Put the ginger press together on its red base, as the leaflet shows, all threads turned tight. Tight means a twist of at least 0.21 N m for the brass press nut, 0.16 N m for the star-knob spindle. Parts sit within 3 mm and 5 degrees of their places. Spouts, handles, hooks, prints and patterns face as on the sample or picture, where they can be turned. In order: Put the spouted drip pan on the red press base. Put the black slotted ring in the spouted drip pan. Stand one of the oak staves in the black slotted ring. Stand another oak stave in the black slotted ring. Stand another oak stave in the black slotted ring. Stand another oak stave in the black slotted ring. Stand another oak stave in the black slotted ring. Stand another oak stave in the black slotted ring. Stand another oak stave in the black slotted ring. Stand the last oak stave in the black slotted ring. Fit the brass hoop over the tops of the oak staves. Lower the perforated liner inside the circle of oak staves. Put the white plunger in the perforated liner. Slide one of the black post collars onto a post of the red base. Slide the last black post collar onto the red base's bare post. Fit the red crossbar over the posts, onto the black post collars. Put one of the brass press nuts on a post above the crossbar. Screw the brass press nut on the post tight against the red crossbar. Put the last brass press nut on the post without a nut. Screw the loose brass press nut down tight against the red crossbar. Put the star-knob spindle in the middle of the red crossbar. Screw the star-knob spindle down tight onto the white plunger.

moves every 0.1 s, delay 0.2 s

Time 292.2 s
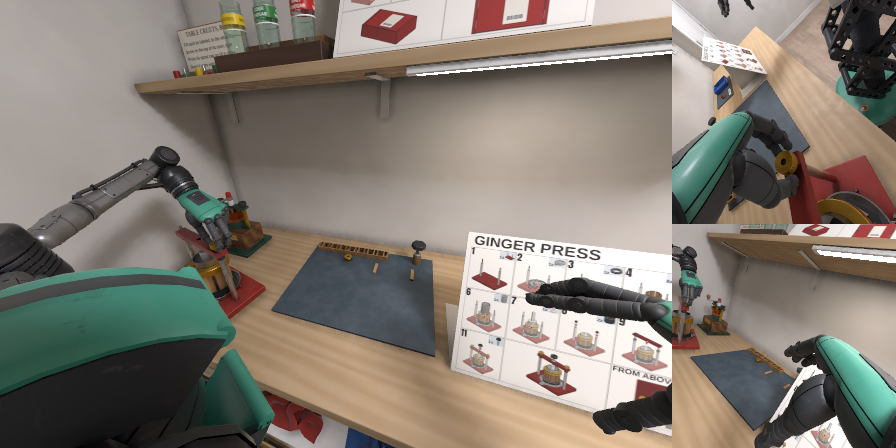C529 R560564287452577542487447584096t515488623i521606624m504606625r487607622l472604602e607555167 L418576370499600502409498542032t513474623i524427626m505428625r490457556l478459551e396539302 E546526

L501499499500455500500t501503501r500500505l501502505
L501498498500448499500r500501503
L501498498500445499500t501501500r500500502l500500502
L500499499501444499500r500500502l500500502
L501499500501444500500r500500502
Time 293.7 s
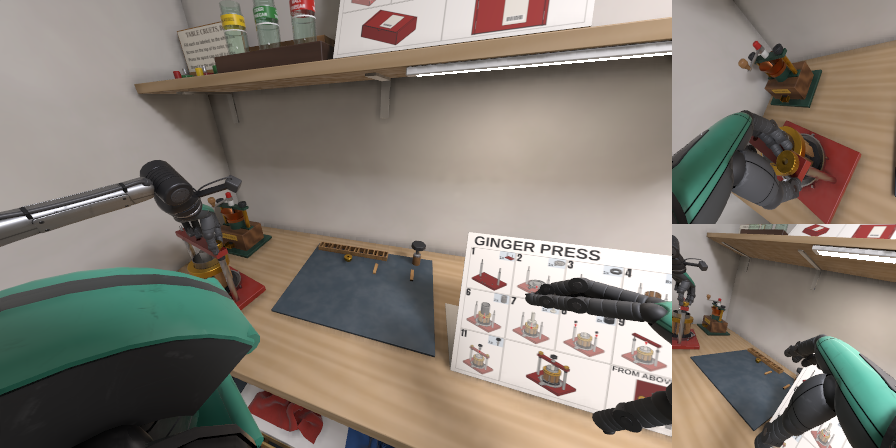C529 R560564287452577542487447584096t515488623i521606624m504606625r487607622l472604602e607555167 L420576369501600500557500418034t515477624i524429626m506429625r490460566l478461560e390526277 E546526

L500500500499465501500t500499500i500502499m500502500
L500500499498488501500t501495499i499504499m500502500r500500499l500500499e505492512
L499500498498512501500t502485496i499508498m500506498r500500497l501500498
L498500498498532500500t503475491i498513496m499510495l501500497
L498500498499543499500t501476491m499509496r500500497e489504458
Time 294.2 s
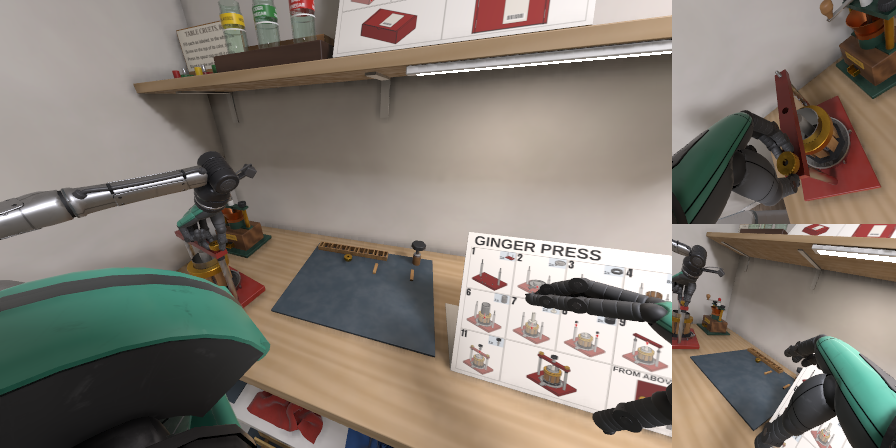C529 R560564287452577542487447584096t515488623i521606624m504606625r487607622l472604602e607555166 L419576369499600499591501460024t515472624i524433625m506434625r490460565l478461559e393523288 E546526

L498500498499549499500i498515496m500509497r500500497l501499497
L498500498500550499500t500479493m500507498
L499501497500551499500r500500497l501499498e495515465
L500501497499551499500t499482494i498513496m500506498r500499497l500500498
L500501497499551499500t499486496i499512497m500505499l500500498e497524488
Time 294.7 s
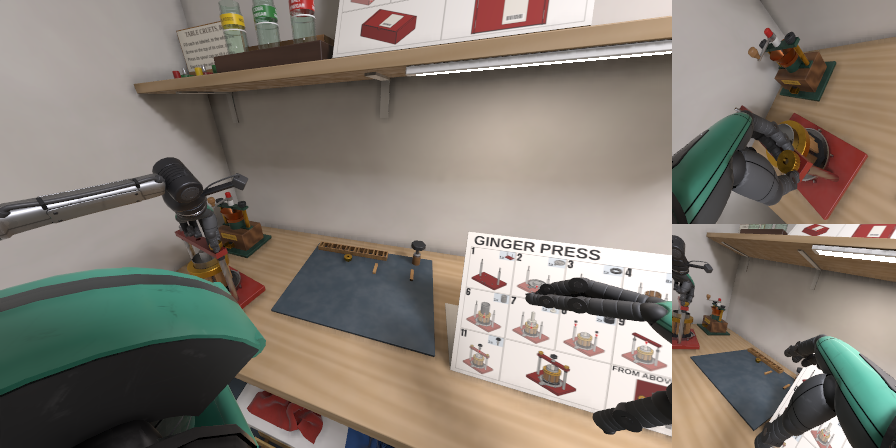C529 R560564287452577542487447584096t515488623i521606624m504606625r487607622l472604602e607555167 L419576369499600498535499406020t517469624i524433626m506436624r490460561l479460555e389527268 E546526

L499501498500550499500t499490497i499511497m500505499r500499497l500500498
L499501498500550499500t500491498l500499498
L499501498500550499500t500492498i498510498m500505498r500499498
L499500498500551499500t501493498i498509498
L499500498500551499500t501494498r500499499l500499499
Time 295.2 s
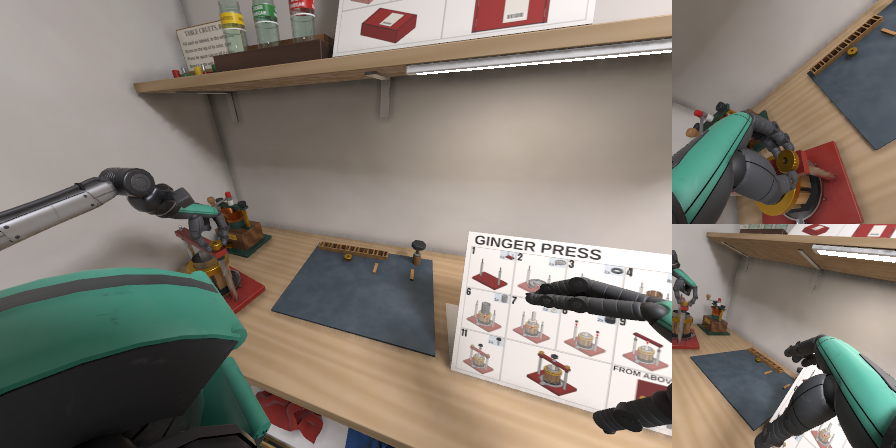C529 R560563287452577542487447584096t515488623i521606624m504606625r487607622l472604602e607555167 L418576369497600500449498414021t514469624i525432626m506434625r490459557l479460552e387539269 E546526

L500500499500550500500i498510497r499499499
L500500499500550500500t502493498
L499500499500550500500t503490497i499511497
L499500499500549500500t502490498i499509498r500499500
L499500499500542500500t501496499i500503499m500502499r501500500
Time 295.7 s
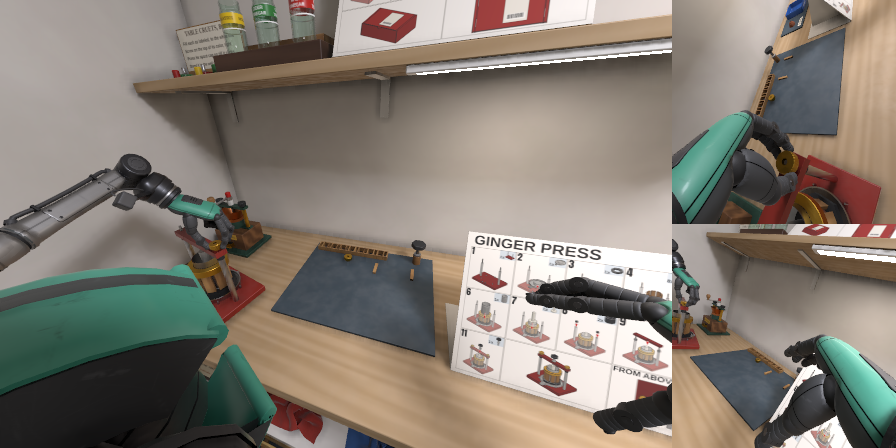C529 R560564287452577542487447584096t515488623i521606624m504606625r487607622l472604602e607555166 L418576369498600502401498487022t513470624i524433625m506434624r490458556l478458551e391542290 E546526

L500500499499532500500t500501500i500499500m500499500
L500499500499510500500t500501500i500498500m500498500
L500499500498487500500t500502500i500498500m500498500r499500500
L500499499499468500500t500502500i499497500m500497500
L501499498499457500500t500504500i499496500m500496500
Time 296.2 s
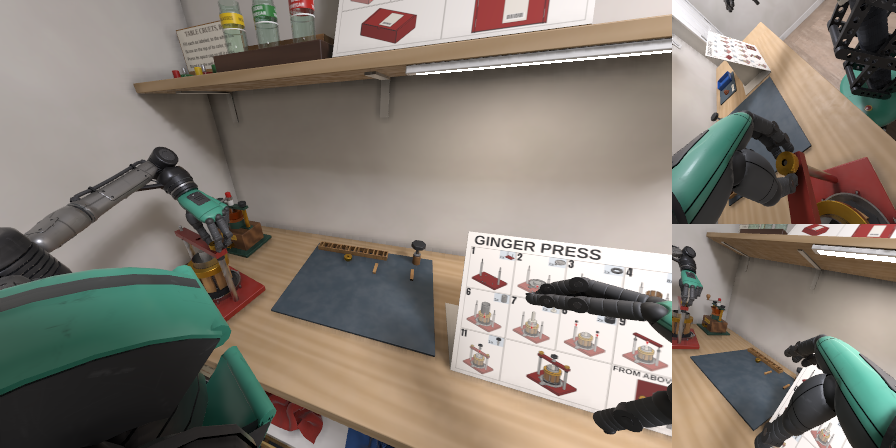C529 R560564287452577542487447584096t515488623i521606624m504606625r487607622l472604602e607555167 L418576370499600501406498534025t513472624i524432625m505433625r491458556l478458551e395541299 E546526

L501499498500451500500m500498500
L501499499501450500500t501503500i500498500m500499500r500501502l500501501
L501499500501450499500t501503500m500499500r501503503l501502505e491499457
L501499500501450499500t502502501m501499501r500501506l500501504
L501499500501450499500r500501504l501502504
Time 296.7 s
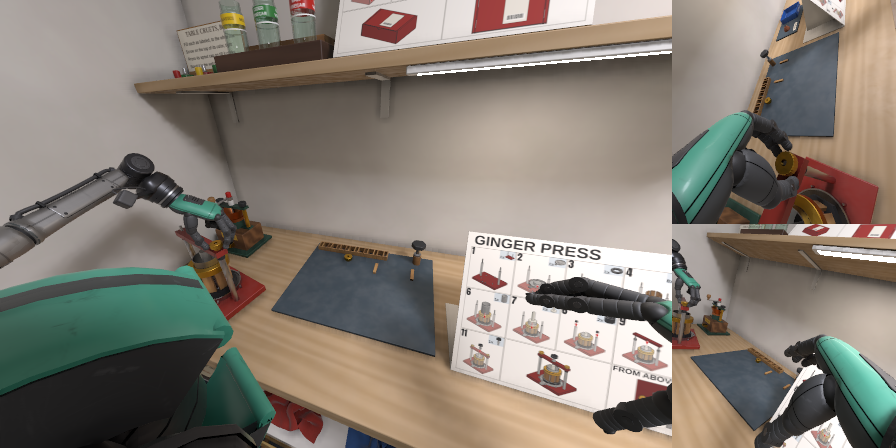C529 R560563287452577542487447584096t515488623i521606624m504606625r487607622l472604602e607555167 L419576369498600500410498456033t513476624i523428625m505429625r490458557l478459551e388540278 E546526

L501499499501451500500t501501500r500500503l500501504
L501499499501452500500r500500502l501501504e502469479
L501499500500453500500r500500502e503474491
L501500500500452499500r500500502e502486502
L501501500500451499500r500500502l500500501
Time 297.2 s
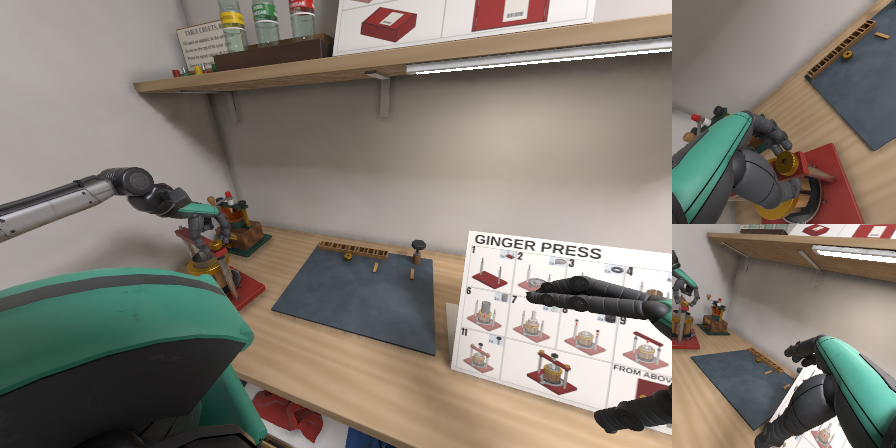C529 R560563287452577542487447584096t515488623i521606624m504606625r487607622l472604602e607555167 L419576369499600500477500403035t515478624i523428625m506428625r490460563l479461558e388528265 E546526

L500499501501450500500r500500502e503487523
L500500501500450500500t500499500i500502500m500502500r500500502
L500500501500450500500t500496500i500505500m500505500
L500501500499451500500i500505500m500505500
L500500500499457501500t500496500i500505500m500505500e509503542
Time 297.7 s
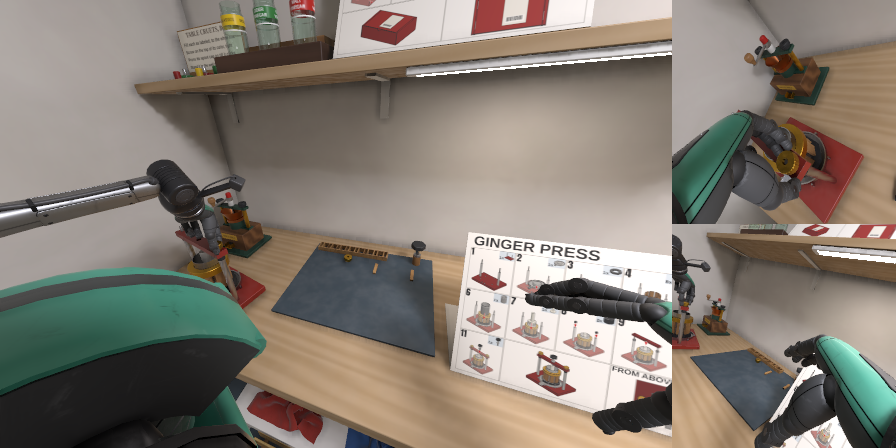C529 R560564287452577542487447584096t515488623i521606624m504606625r487607622l472604602e607555167 L420577369501600500561500421034t515478624i523429625m506429625r490460566l479461560e390522278 E546526

L500500500499466501500t500497501i500501500m500501500
L501500500499480500500t500497501
L501500499499492500500t500498499i500503499m500503499
Lt501488496i499508498m500508497r500499498l500499498
Lt502485495i499510498m499510497r500500497l501500497
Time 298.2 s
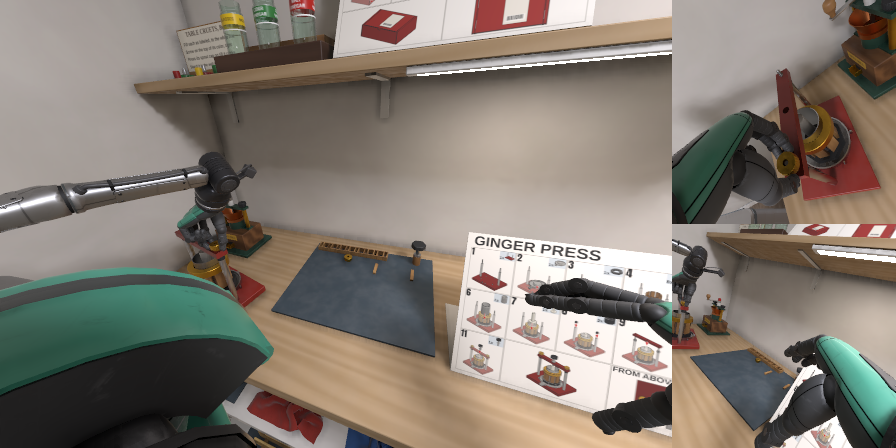C529 R560564287452577542487447584096t515488623i521606624m504606625r487607622l472604602e607555167 L419576369500600501595500468026t515473625i524432626m506433626r490460566l479461560e394523291 E546526

L500500500500501500500l501499497
L501499500500509500500r500500497l501499497
L501499500500520500500r500500497
L500499500500533499500t501488497m500506498r500500497l500500498
L500499500500543499500t501489497r500500497l500500498
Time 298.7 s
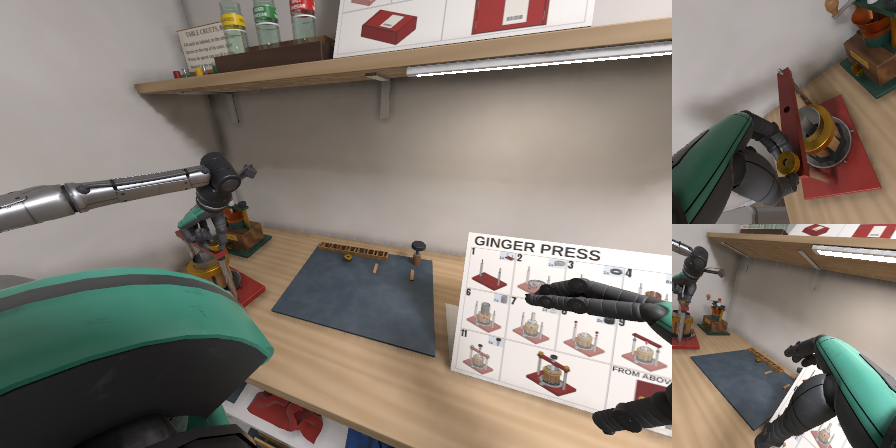C529 R560564287452577542487447584096t515488623i521606624m504606625r487607622l472604602e607555167 L419577369499600500592501460021t515471624i524434626m506436625r490460562l479460556e393522288 E546526

L501499500500548500500t500490498i499507498m501505498l500500498
L501499500500550500500r500499497l500499498e493511460
L501499499500550500500l500499498
L501499499501549499500t501491497m500505498
L501499499500549499500t501493498i499506498m500504498r499499498l500499499e496523487
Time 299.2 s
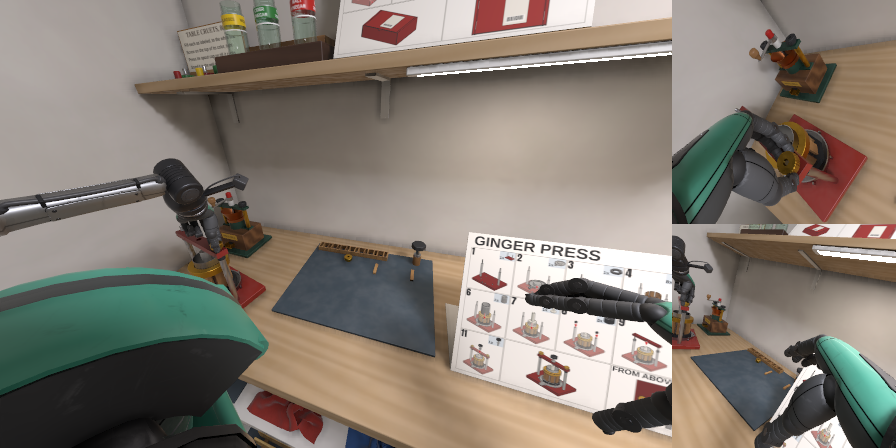C529 R560564287452577542487447584096t515488623i521606624m504606625r487607622l472604602e607555167 L420576369499600499534500406022t515471624i524434625m506436625r490459558l479459553e389525268 E546526

L501499499500549499500t501494498l500499499
L501499500500550499500t501493498m500505498
L501499499500550499500t501490497i499508498m500506498r500498499
L501499499500550500500t501486496i499509497m500508497
L501499499500550500500t502484495i499510497
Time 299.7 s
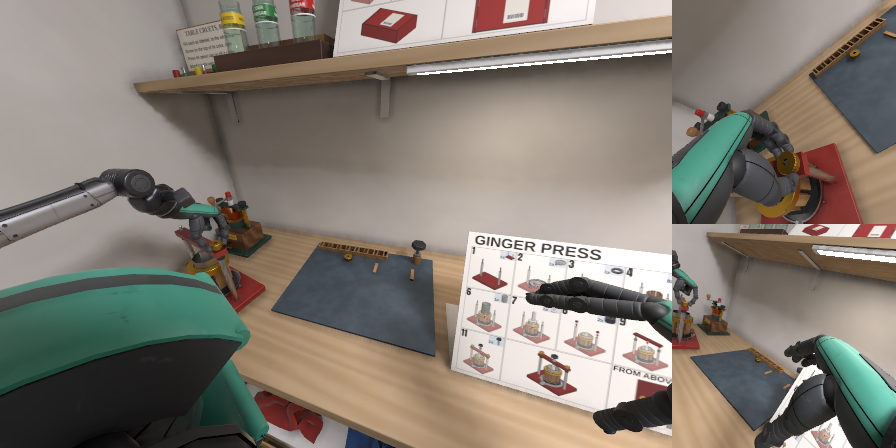C529 R560563287452577542487447584096t515488623i521606624m504606625r487607622l472604602e607555167 L419576369499600500449500414022t515472624i524434625m506436625r490458556l478458551e388538270 E546526

L501499499500550500500
L501499499500550500500m499508497
L501499499500550501500
L501499499500549501500t502486497i499508498m500507498
L500499499500542500500t501494499i499503499m501503499
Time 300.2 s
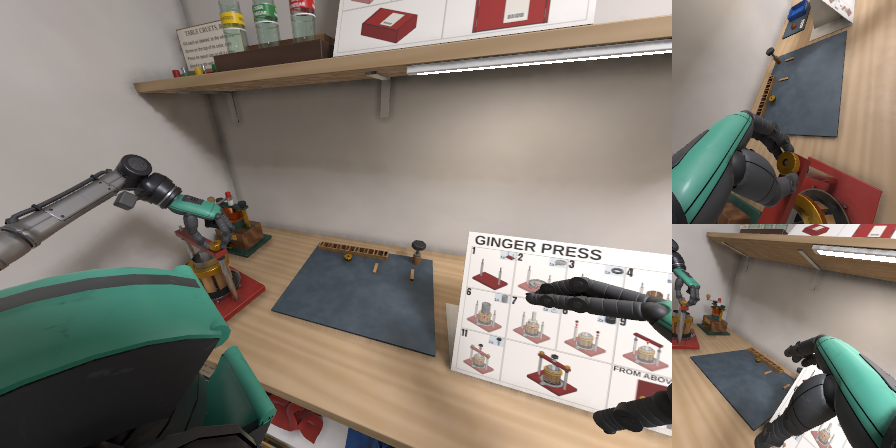C529 R560563287452577542487447584096t515488623i521606624m504606625r487607622l472604602e607555166 L419576370499600500401499486021t514471623i524435625m506436625r490457556l478458551e391541291 E546526

L500499498499532500500t499500500i500499500m501499500
L499499498499511501500t500501500i500498500m500498500e505495510
L499499498498488500500t500501499i500498500m500498500
L499499497498468500500t500501500i500497500m500497500
L499499498499456500500t500503500i500496500m500496500
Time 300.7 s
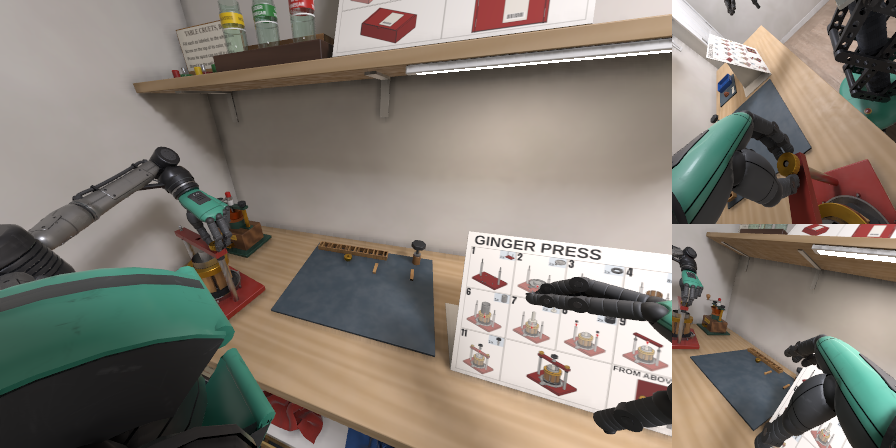C529 R560563287452577542487447584096t515488623i521606624m504606625r487607622l472604602e607555166 L419576369499600500407499536025t514474624i524433625m506435625r490457556l478458551e395539300 E546526

L499500498500451500500t500503500
L500500498500450500500t500501500e486502452
L500500499500450500500
L500500501500450500500
L500500502500450500500
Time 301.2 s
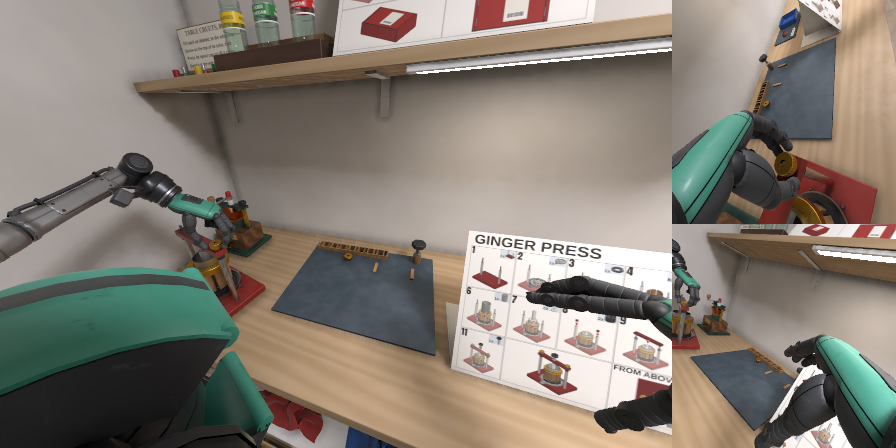C529 R560564287452577542487447584096t515488623i521606624m504606625r487607622l472604602e607555167 L419576369500600498409500458033t514477624i524429625m507430625r490457556l478458551e388539279 E546526

L500499502501450501500e501474469
L500498501501451502500
L500498500501453502500t501501500m500498500r500502504l501502502e507463488
L500499500500453501500i500499500l500501503e503482499
L499499500500451500500t501502500r500502507l501502506e501494509
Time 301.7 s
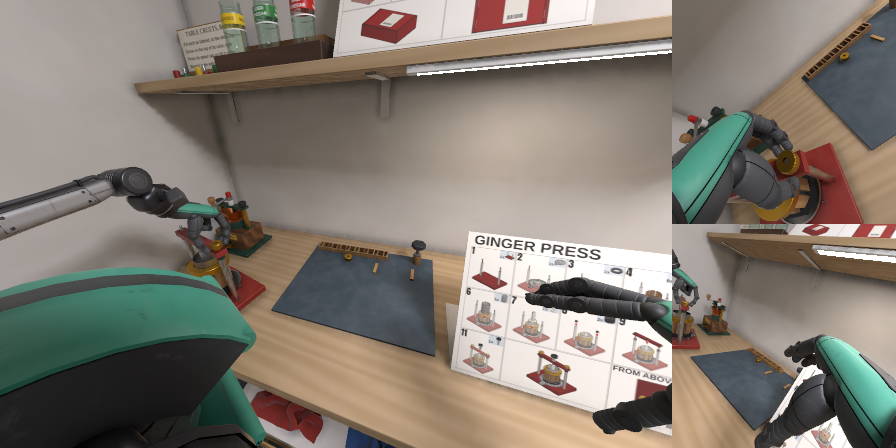C529 R560563287452577542487447584096t515488623i521606624m504606625r487607622l472604602e607555167 L419576369500600499475499403032t514476624i524429625m506430625r490457556l478458551e389524265 E546526

L499499500501450500500l500500504
L499500499500450500500l500501502e505488529
L500500499500450500500t500496501i500504501m500505500r500501504l500501504
L501499499500450500500
L501499498500455501500t500496500i500505500m500505500
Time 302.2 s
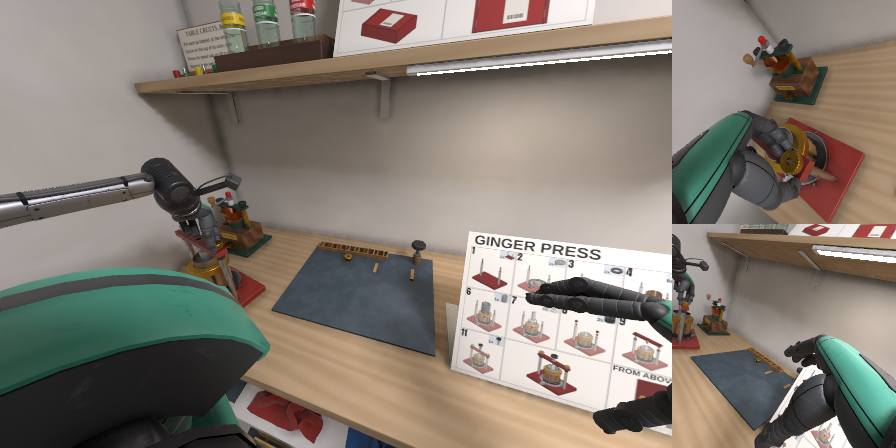C529 R560563287452577542487447584096t515488623i521606624m504606625r487607622l472604602e607555167 L418576369501600499559499419035t515478624i524428625m506428625r490459563l478460556e391519276 E546526

L502500498499464500500m500501500
L501500499499483500500t501491498i499506499m500504499r500499499l501500499
L501500500500507501500t502483495i499509498m499508497r500500497l501500497
L500500500500528501500t503474491i498514496m499512495
L500500500500542500500r500500497l501500497e491502463
